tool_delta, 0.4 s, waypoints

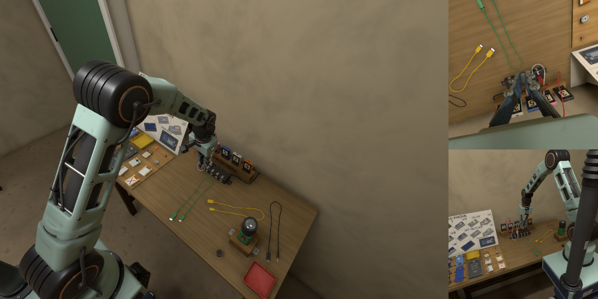R -37 716 580, 0 99 14, -77 -9 63, 11. Base. Camera 867, 5 73 68, 100 -7 0

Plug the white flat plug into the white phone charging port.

R399469481505441495489 B500500500
